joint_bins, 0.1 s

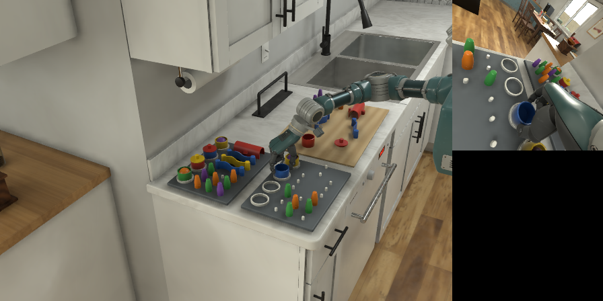R joints 75 22 -84 90 63 -55 21, 575 103 48, 1 0 -100, 64 77 1, 30, tips 15 16 124, 15 77 126, 6 45 63, -10 43 56, -22 42 51. Torso joints 736. Base. Camera -31 1332 955, 48 -71 -52, -84 -53 -5

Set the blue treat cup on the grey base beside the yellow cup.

128 128 128 128 128 128 128 86 128 127 128 128 129 128 128 128 128 128 128 128 128 128 128 128 128 128 128
